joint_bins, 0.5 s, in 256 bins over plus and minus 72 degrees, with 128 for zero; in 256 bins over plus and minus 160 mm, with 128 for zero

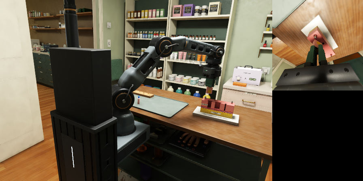R joints 35 35 66 1 80 -103, 507 -285 187, 0 0 -100, 92 -38 0, 9. Torso joints 430. Base. Camera -559 -492 432, 79 54 -28, 57 -82 3

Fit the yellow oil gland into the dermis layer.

138 134 123 128 126 147 0 128 128 128 128
